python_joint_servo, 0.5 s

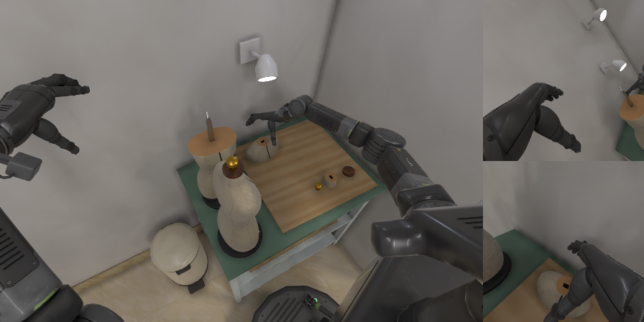R joints 60 52 -52 62 88 -48 6, 633 -388 860, 5 40 -92, 100 -5 4, 96, tips 15 -29 112, 22 122 113, 4 124 114, -12 124 110, -30 123 86. L joints 100 22 -30 51 87 -77 -29, 644 143 1317, 33 -47 -82, -47 67 -57, 96, tips 15 12 123, 21 -106 124, 4 -106 125, -13 -107 122, -28 -104 102. Torso joints 270. Base. Camera 164 170 1640, 44 -41 -80, -72 -70 -3
right.servo_j([1.051, 0.907, -0.914, 1.076, 1.528, -0.842, 0.099])
right.gripper.move(0.096)
right.move_thumb(0.015, -0.029, 0.112)
right.move_index(0.022, 0.122, 0.113)
right.move_middle(0.004, 0.124, 0.114)
right.move_ring(-0.012, 0.124, 0.110)
right.move_little(-0.030, 0.123, 0.086)
left.servo_j([1.741, 0.390, -0.521, 0.889, 1.519, -1.351, -0.498])
left.gripper.move(0.096)
left.move_thumb(0.015, 0.012, 0.123)
left.move_index(0.021, -0.106, 0.124)
left.move_middle(0.004, -0.106, 0.125)
left.move_ring(-0.013, -0.107, 0.122)
left.move_little(-0.028, -0.104, 0.102)
torso.move(0.270)
base.move(0.000, 0.000, 0.000)

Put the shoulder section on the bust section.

right.servo_j([1.030, 0.856, -0.872, 0.919, 1.609, -0.838, -0.131])
right.move_little(-0.029, 0.120, 0.089)
left.servo_j([1.741, 0.391, -0.520, 0.891, 1.519, -1.351, -0.498])
